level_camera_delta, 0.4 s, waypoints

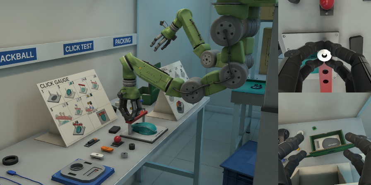R 116 197 1882, -57 74 35, 53 0 85, 74, tips 18 -45 146, 18 45 147, -18 45 147, -18 -45 147. L -40 463 1319, 1 100 0, -86 0 51, 0, tips 19 5 146, 18 -6 146, -18 -9 145, -18 9 145. Base. Camera 562, 0 25 97, 100 -1 0

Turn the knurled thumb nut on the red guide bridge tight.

R500500500500500500501t500500500i500500500m500499500r500500500 L500500500500519500500t499482490i500525484m500525486r500473485 B500500500
